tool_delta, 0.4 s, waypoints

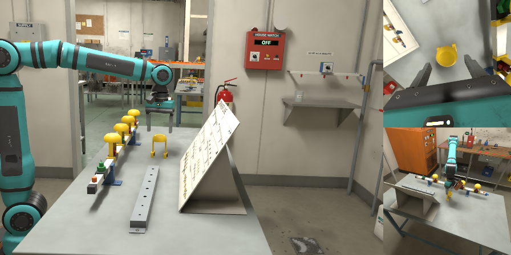R -117 325 1271, 0 100 0, -99 0 15, 80. Camera 446, 1 24 97, 100 -4 0

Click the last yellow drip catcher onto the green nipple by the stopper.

R501500508500500499500
